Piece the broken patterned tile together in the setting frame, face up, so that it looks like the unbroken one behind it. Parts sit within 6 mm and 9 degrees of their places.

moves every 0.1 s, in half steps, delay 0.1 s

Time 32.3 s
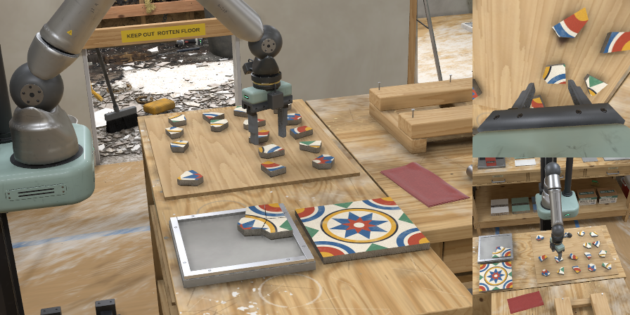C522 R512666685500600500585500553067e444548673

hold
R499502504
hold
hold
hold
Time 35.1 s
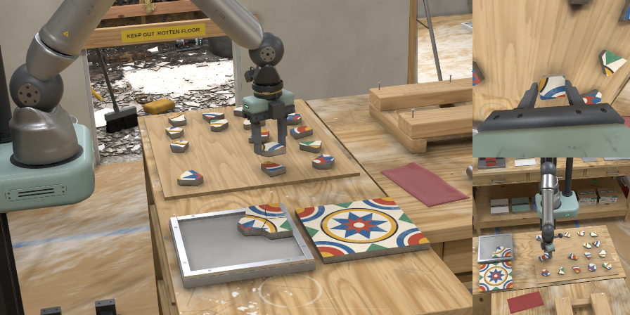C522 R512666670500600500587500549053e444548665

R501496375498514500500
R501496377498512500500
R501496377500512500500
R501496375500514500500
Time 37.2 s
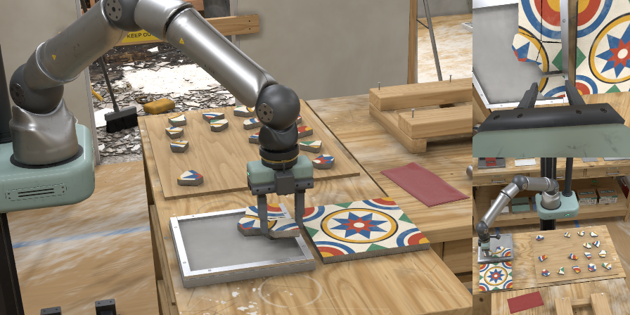C522 R513666571500600500599500517053e448570622

R500518500
R500516500
R498512502
R496508501
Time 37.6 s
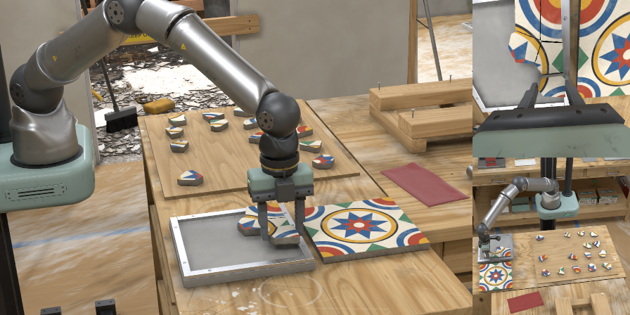C522 R513670571500600500599500517053e449572622

R498506500
R500508500
R502510502
R504508503
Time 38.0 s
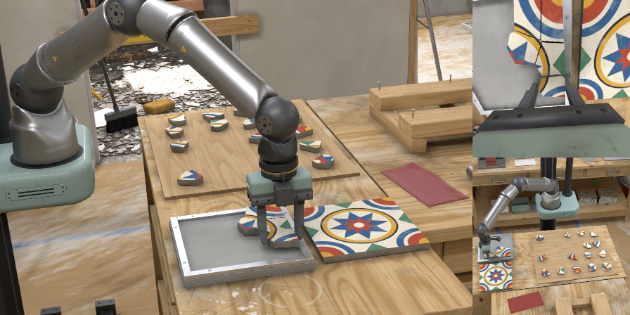C522 R513671571500600500599500517053e449572621

hold
hold
hold
R500500502500500500510
R500500502500500500505
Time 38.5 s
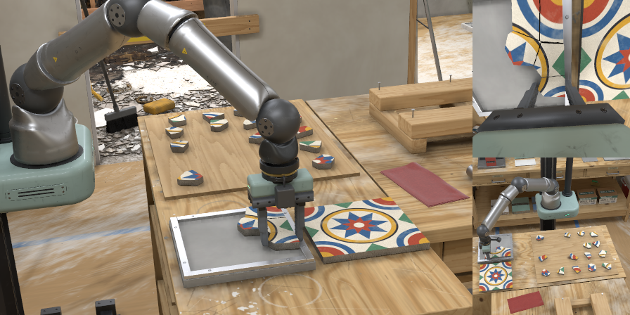C522 R513672571500600500599500517053e450573621

R500500500
hold
hold
hold
R500486500
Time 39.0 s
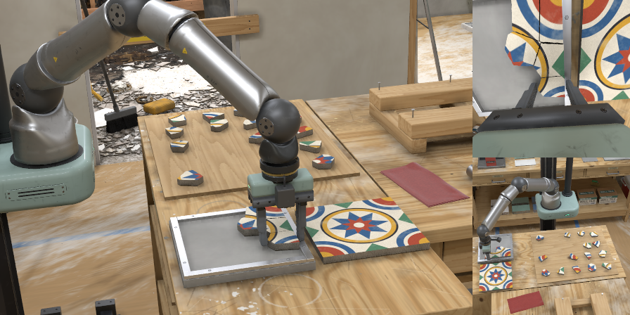C522 R513672571500600500598500517058e450573621

R501470506500500500509
R507462539
R513466579
R516478605500498500500
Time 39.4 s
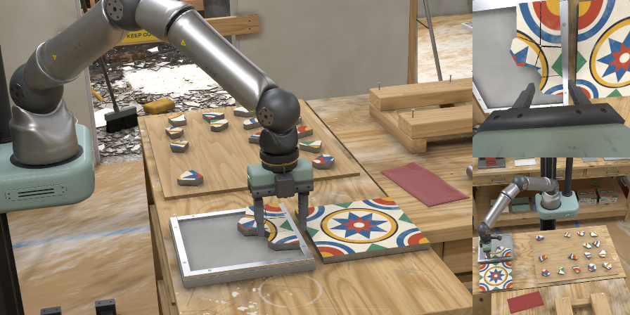C522 R514667575500600500599500517067e448569624

R518492620500496500500
R519498624e507466566
R519500626500498500500e507472566
R517500624e506478561
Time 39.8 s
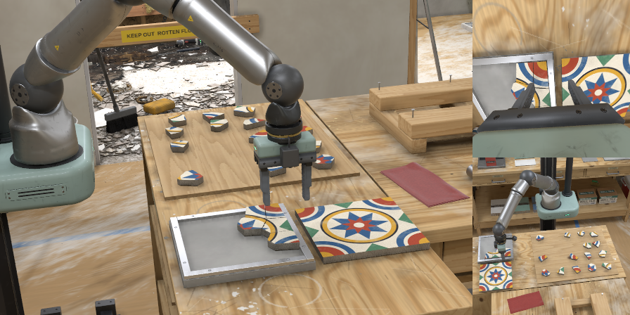C522 R517664597500600500598500519067e449560637

R519500624502496500500e506482559
R521500626e506486557
R519500626500498500500
R519500624500496500500
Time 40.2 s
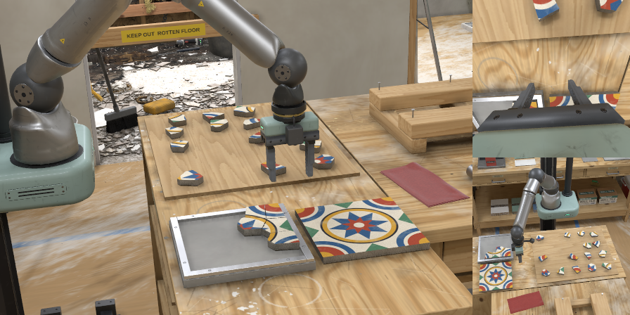C522 R521664624500600500598500521067e450555651

R519500624
R519500624500498500500
R519500626500498500500
R519500624
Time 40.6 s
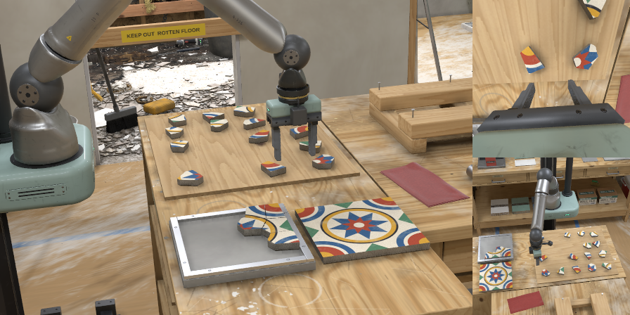C522 R526664656500600500597500523067e451554664

R519500624502496500500
R519500626
R519500624500498500500
R519502622500498500500e513524564
